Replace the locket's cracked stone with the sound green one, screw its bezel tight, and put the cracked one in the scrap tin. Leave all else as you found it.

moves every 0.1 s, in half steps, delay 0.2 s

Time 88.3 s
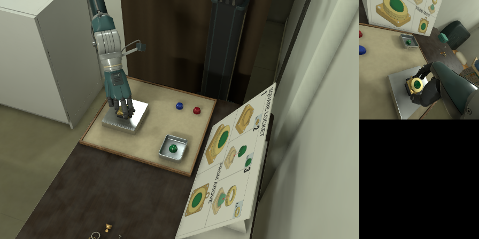C549 R465705444500600501539501408050t515515624i524579626m506579625r490540566l479539559e434622537

R503498498502430499500e528542480
R506498499501420497500e539552467
R506500503501410497500
R504500500500402500500
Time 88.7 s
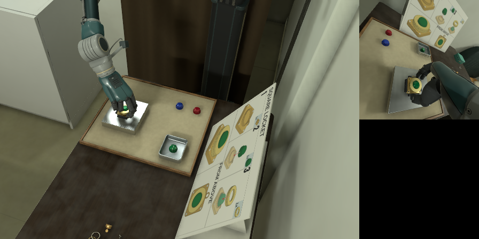C549 R465705443500600500577501436050t515515624i524579626m506579625r490540566l479539559e436624532

R503500498501398502500
R504500500503398501500
R503498501503406501500
R503498501501418502500
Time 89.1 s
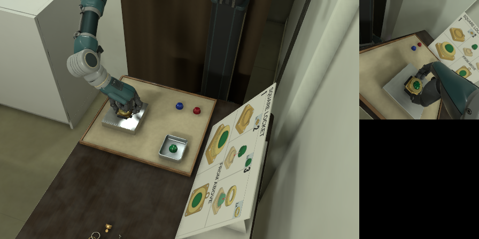C549 R466705443501600499600499502050t515515624i524579626m506579625r490540566l479539559e446628517

R501498502501436502500
R499498503502452503500
R499498503502468503500
R501498502499482503500
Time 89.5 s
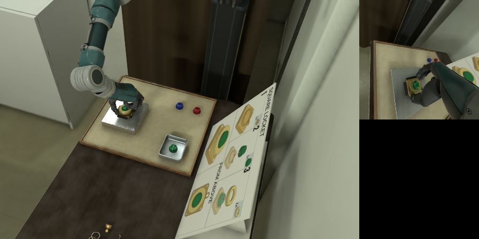C549 R466705443502600500584499554050t515515624i524579626m506579625r490540566l479539559e459626500

R501500502499492503500
hold
R504498502
hold
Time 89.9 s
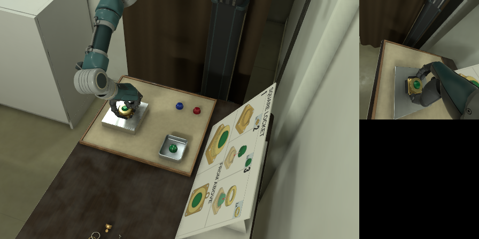C549 R466706443500600500577500564050t515515624i524579626m506579625r490540566l479539559e463626497

hold
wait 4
R503498505
hold
hold
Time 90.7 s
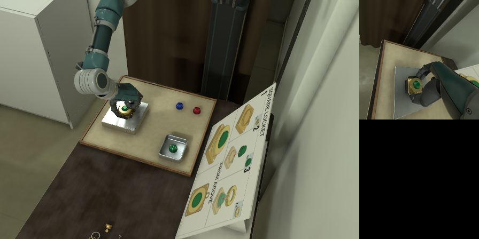C549 R466706443500600500577500564050t515515624i524579626m506579625r490540566l479539559e463626497

hold
R503498501500502500500t500504500i500496500m500496500
R503496501500504500500t500505500i500495500m500495500
Rt500505500i500494500m500495500
R502498503t500504500i500494500m500495500
